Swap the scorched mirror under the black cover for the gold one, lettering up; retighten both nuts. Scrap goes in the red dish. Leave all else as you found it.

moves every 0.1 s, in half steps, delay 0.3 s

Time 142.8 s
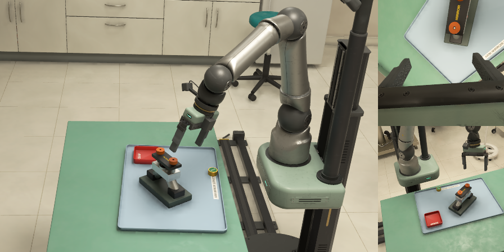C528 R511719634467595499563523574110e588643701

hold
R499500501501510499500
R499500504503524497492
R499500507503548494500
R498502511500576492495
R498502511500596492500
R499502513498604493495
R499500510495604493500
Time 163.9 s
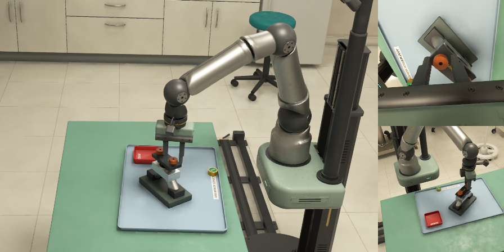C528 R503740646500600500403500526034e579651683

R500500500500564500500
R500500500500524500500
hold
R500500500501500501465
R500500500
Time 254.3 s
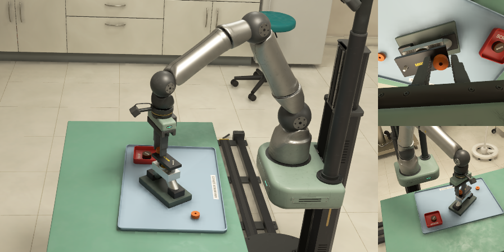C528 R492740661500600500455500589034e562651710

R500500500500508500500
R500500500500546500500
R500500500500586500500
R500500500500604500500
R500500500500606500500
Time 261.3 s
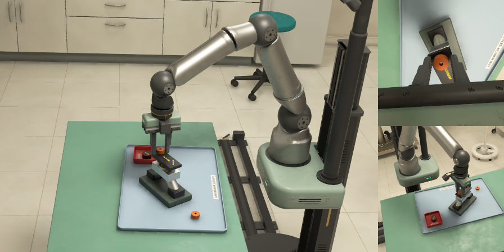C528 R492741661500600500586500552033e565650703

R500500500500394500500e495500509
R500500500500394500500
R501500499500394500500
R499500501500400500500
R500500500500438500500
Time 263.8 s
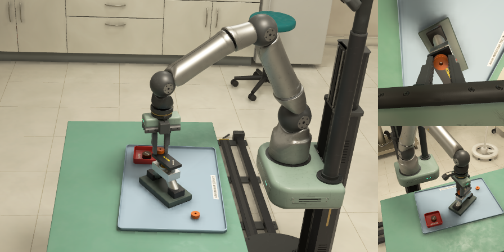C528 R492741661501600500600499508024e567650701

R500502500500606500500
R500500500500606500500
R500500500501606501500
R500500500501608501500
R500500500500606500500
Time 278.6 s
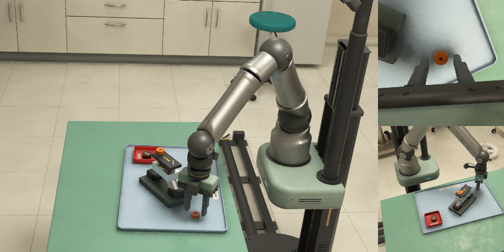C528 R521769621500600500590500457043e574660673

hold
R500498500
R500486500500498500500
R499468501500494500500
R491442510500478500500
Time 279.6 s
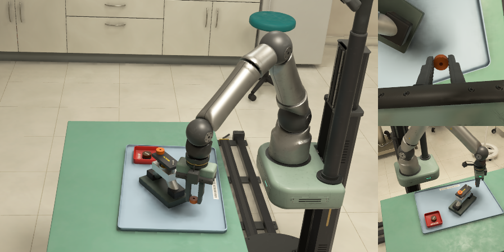C528 R518754626500600500599500488024e575654683

R465418550500402500500
R465430550500404500500
R466456545500410500500e498492526
R468480541500418500500
R477496531500438500500
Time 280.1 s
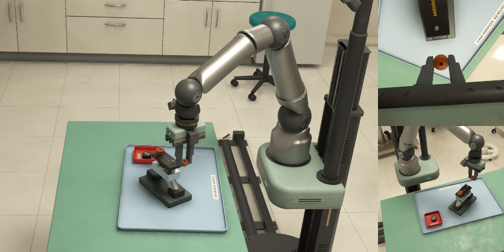C528 R509731639500600500571500570024e574648697

R487500520500462500500
R496500507500482500500
hold
hold
hold
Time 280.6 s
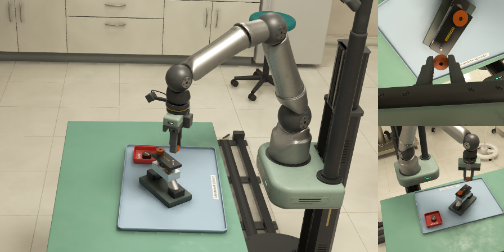C528 R503729646500600500530500595024e573648700

R497512500500484500500
R496524502500470500500
R496530502500464500500
R497530500499464501500
R499526501500464500500
R500520500500464500500
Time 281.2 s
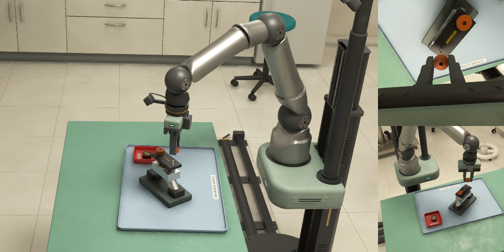C528 R503732646500600500515500599024e571649700

R500516500500464500500
R500512500500464500500
R500508500500464500500
R500510500500464500500
R500508500500464500500
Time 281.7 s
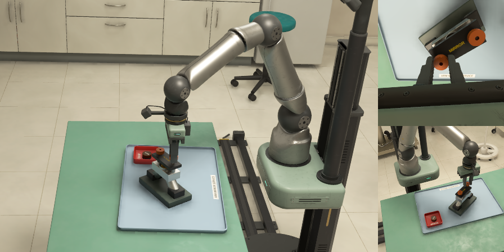C528 R503738646500600500480500598024e568649701

R500506500500466500500
R501504501500478500500
hold
hold
R500504500500544500500
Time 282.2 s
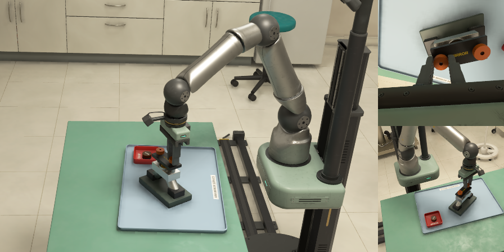C528 R503740646500600500451500587025e567650702

R500504500500588500500
R500504500500606500500
R500504500500608500500e515500481
R500504500500610500500
R500504500500610500500
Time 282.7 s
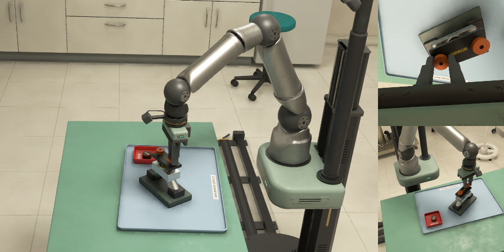C528 R503740646500600500488500599024e568650700

R500504500500610500500
R500504500500610500500
R500504500500608500500
R500504500500608500500
R500504500500610500500
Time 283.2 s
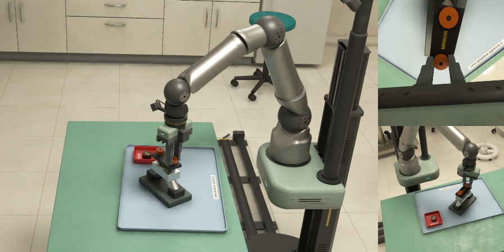C528 R503740647500600500578500562024e571650696

R500504500500610500500e513500480
R500504500500610500500
R500504500500608500500
R500504500500608500500
R500504500500610500500
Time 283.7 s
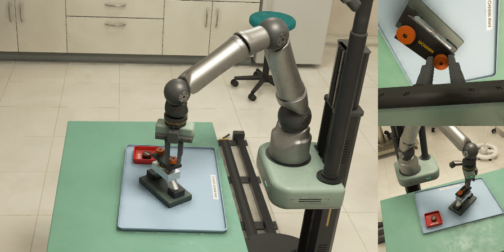C528 R503740647500600500594500467024e574650692

R500504500500610500500
R500504500500608500500
R500504500500610500500
R500504500500610500500e515506475
R500504500500610500500
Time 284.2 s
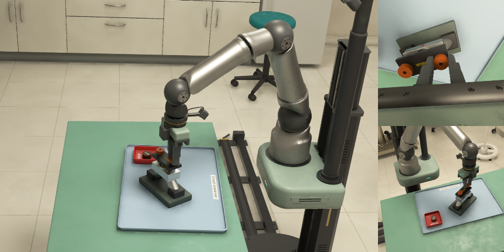C528 R503740646500600500522500402024e577650688

R500504500500610500500
R500504500500610500500
R500504500500608500500
R500504500500608500500
R500504500500610500500e516512471
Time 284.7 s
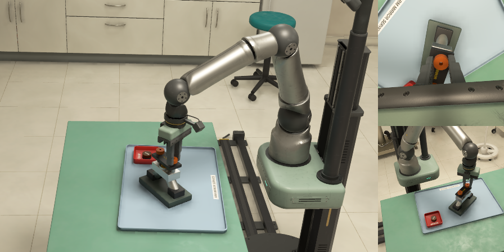C528 R503740646500600500429500430024e580652682

R500504500500610500500
R500504500500608500500
R500504500500608500500
R500504500500610500500
R500504500500610500500
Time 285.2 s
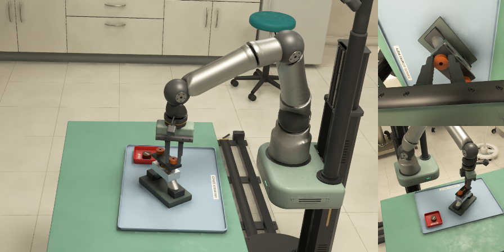C528 R503740646500600500403500523024e584654676

R500504500500602500500e518526457
R500504500500564500500
hold
hold
R500504500500502500500
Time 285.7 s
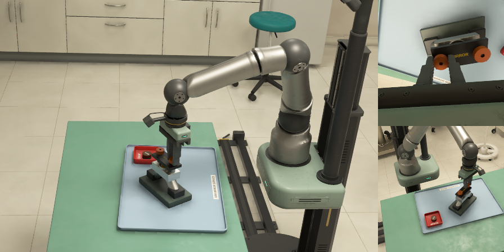C528 R503740646500600500462500593024e588659667

R500504500500502500510
hold
hold
hold
R500498500500494500500
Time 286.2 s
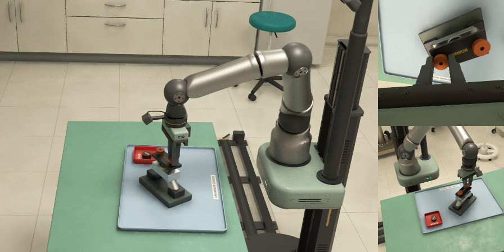C528 R503741646500600500466500594034e588659667

R500498500500456500500
R500500500500414500500
R500500500500396500500
R500500500500394500500
R500500500500394500500e488488525
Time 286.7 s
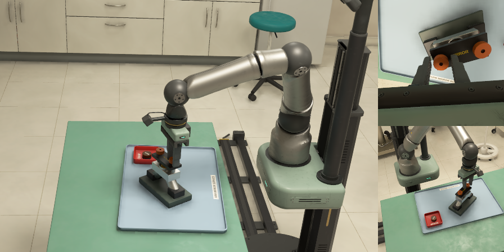C528 R503740646500600500446500584034e586657670

R500500500500394500500
R500500500500394500500
R500498500500394500500
R500498500500394500500
R500500500500394500500
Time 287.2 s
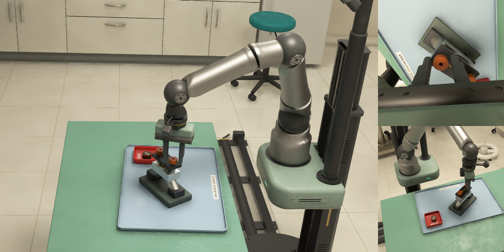C528 R503741646500600500400500498034e583654678

R500500500500394500500
R500500500500394500500
R500500500501394499500e491496513
R500500500501394499500
R500500500500394500500
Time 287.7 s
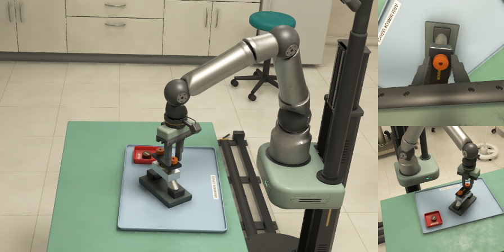C528 R503740646500600500448500414034e579651685

R500500503500394500500
R501500501500394500500
R501500499500392500500
R500500500500392500500
R499500499500394500500
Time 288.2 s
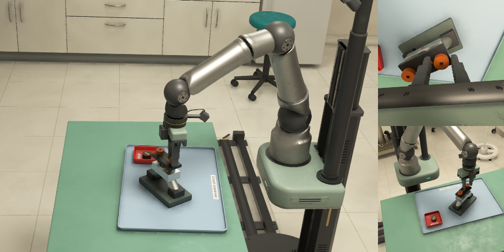C528 R503740647500600500545500411034e576650689

R499500499500394500500e492500509
R500500500500394500500
R501500501500394500500
R499500501500394500500
R501500499500394500500
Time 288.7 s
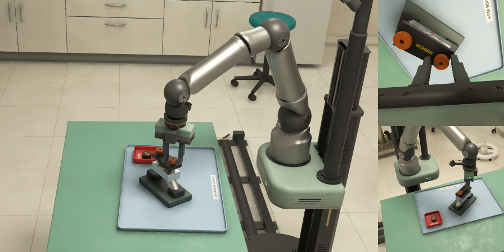C528 R503740646500600500600500491034e573650693

R500500500500394500500
R500500500500394500500
R500500500500394500500
R500500500500392500500e493500507
R500500500500394500500
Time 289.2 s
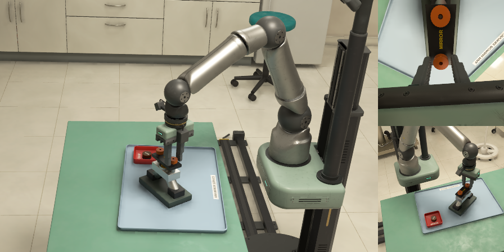C528 R503740647500600500560500580034e570650698

R500500500500394500500
R499500501500402500500
R500500500500438500500
hold
hold
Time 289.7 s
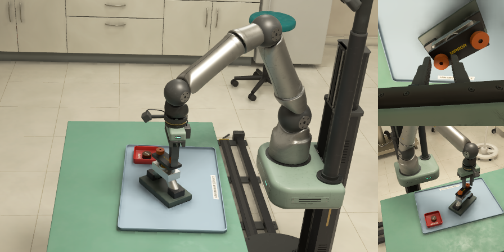C528 R503740647500600500465500594034e568650701

R500500500500500500465
hold
hold
hold
R500500500500508500500
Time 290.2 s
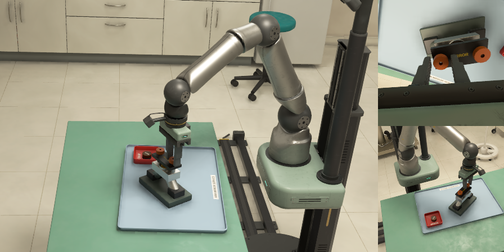C528 R503740646500600500448500585025e567650701

R500500500500546500500
R500500500500586500500
R500500500500602500500
R500500500500606500500
R500500500500608500500
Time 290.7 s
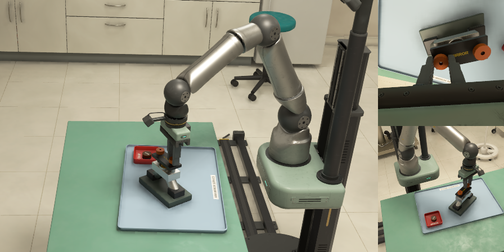C528 R503740646500600500470500595024e568650700

R500500500500606500500e513500482
R500500500500606500500
R500500500500608500500
R500500500500606500500
R500500500500606500500
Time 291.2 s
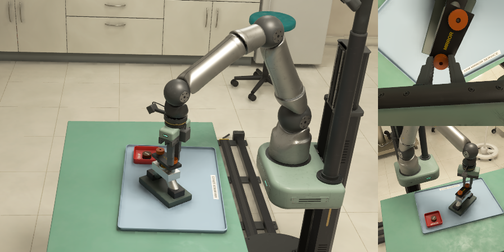C528 R503740646500600500564500577024e571650696

R500500500500606500500
R500500500500606500500
R500500500500606500500e513502480
R500500500500606500500
R500500500500606500500
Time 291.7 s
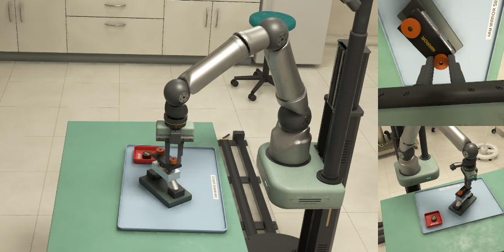C528 R503740646500600500599500486024e574650693

R500500500500608500500
R500500500500608500500
R500500500500606500500
R500500500500606500500
R500500500500606500500
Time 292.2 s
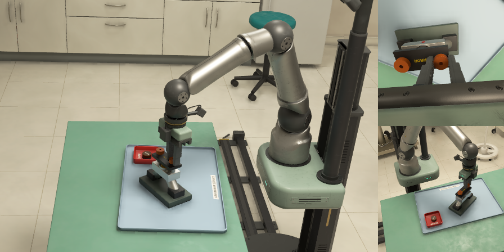C528 R503740646500600500540500408024e577650688

R500500500500606500500e515506475
R500500500500606500500
R500500500500606500500
R500500500500606500500
R500500500500606500500
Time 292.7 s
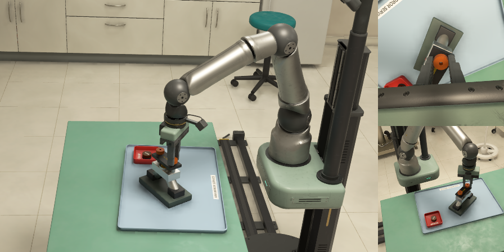C528 R503740646500600500443500418024e580652682

R500500500500606500500
R500500500500608500500e516514471
R500500500500608500500
R500500500500606500500
R500500500500606500500
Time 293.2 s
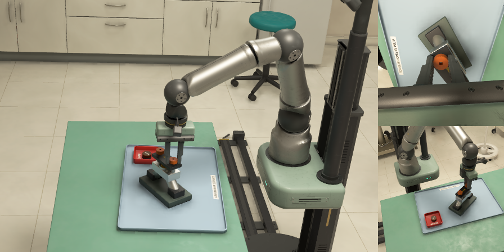C528 R503740647500600500400500504024e584654676

R500500500500606500500
R500500500500598500500e517524458
R500500500500560500500
R500500500500522500500
hold
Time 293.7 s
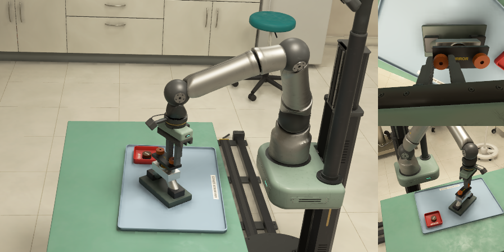C528 R503740647500600500450500587024e588659667

hold
R500500500500498500510
R500500500500498500509
hold
hold
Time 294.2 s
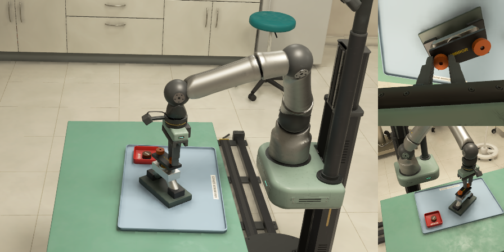C528 R503740646500600500467500594024e588660666

R500500500500492500500
R500500500500456500500
R500500500500416500500
R500500500500396500500
R500500500500394500500e488486527
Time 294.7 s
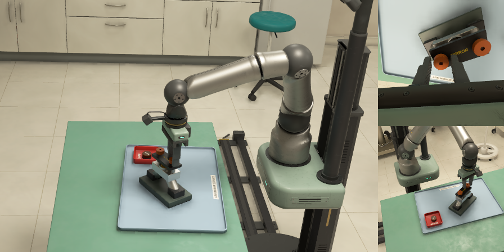C528 R503740646500600500460500592033e588659667

R500500500500394500500
R500500500500394500500
R499500501500394500500
R500500500500394500500
R500500500500394500500
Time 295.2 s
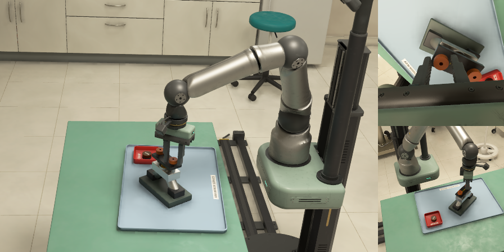C528 R503741646500600500402500518033e584655676

R500500500500394500500
R500500500500394500500
R500498500500394500500e491494516
R500500500501394499500
R501500499501394499500
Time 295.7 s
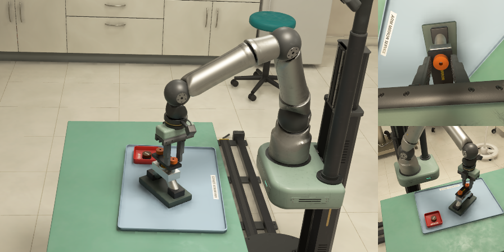C528 R503741646500600500432500427033e580652683

R500500500500394500500
R501500501500392500500
R501500501500394500500
R500500500500394500500
R500500500500394500500
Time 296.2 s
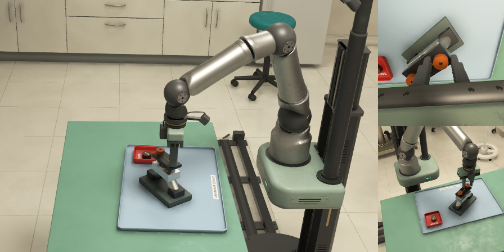C528 R503740646500600500526500403033e577650688

R499500499500394500500e492500509
R500500500500394500500
R500500500500392500500
R499500501500394500500
R500500500500394500500
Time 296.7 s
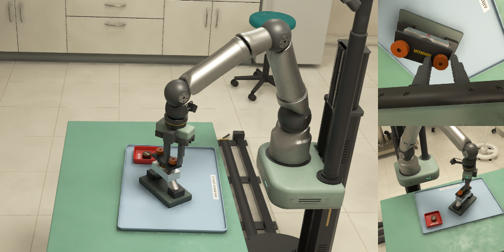C528 R503740646500600500596500471033e574650692

R500500500500394500500
R500500500500394500500
R500500500500392500500
R500500500500394500500e493500507
R500500500500394500500
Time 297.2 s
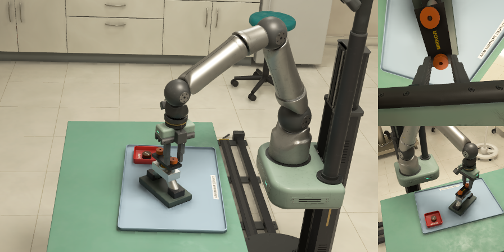C528 R503740647500600500575500566033e571650696

R500500500500394500500
R499500501500394500500
R500500500500402500500
R501500499500438500500
R500500500500478500500
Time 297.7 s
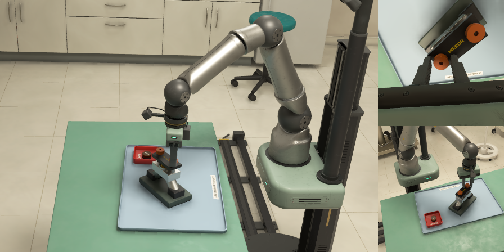C528 R503740647500600500484500599033e569650700

hold
R500500500500500500466
hold
hold
hold
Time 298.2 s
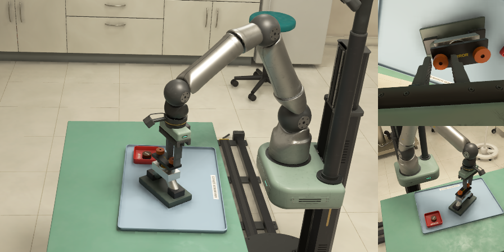C528 R503740647500600500448500586033e568650701

R500500500500508500500
R500500500500546500500
R500500500500586500500
R500500500500602500500
R500500500500606500500
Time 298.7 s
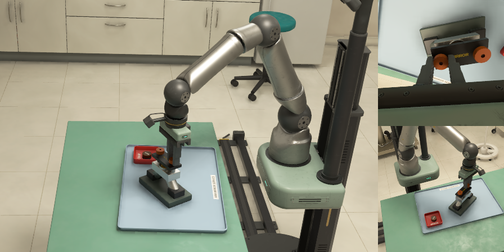C528 R503740646500600500454500589024e568650700

R500500500500608500500e515500481
R500500500500606500500
R500500500500606500500
R500500500500606500500
R500500500500606500500
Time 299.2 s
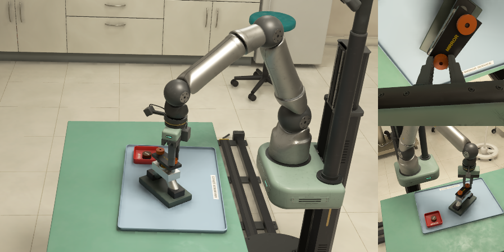C528 R503740646500600500548500588024e571650696

R500500500500606500500
R500500500500606500500
R500500500500608500500
R500500500500608500500e513502480
R500500500500606500500
